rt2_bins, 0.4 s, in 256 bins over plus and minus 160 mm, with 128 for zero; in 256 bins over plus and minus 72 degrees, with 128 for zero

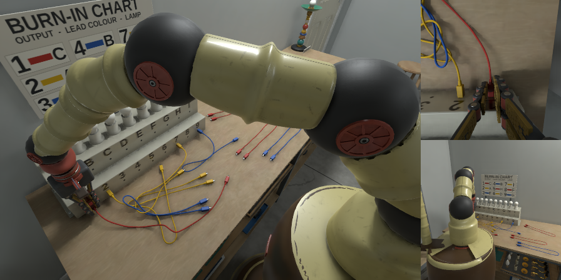R 757 130 45, 0 0 -100, 29 96 0, 12. Base. Camera 279 290 688, 28 -66 -70, -91 -41 2

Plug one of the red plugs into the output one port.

0 128 128 128 128 128 128 206 128 128 128
